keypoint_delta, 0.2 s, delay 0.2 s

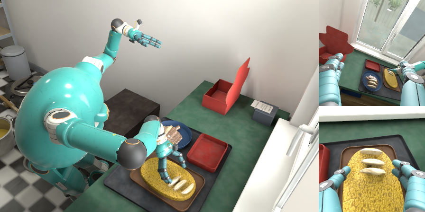R 122 903 696, 47 75 -47, -64 -8 -77, 97, tips 0 -59 145, 12 55 147, -12 55 147. L -3 576 1246, 82 18 -54, -46 -34 -82, 126, tips 0 75 145, 12 -74 147, -12 -74 147. Base. Camera 986, 4 62 79, 100 -6 0

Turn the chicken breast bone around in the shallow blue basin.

R486478526487506540548505527t500506500i500494500m500494500 L500500500 B500500500
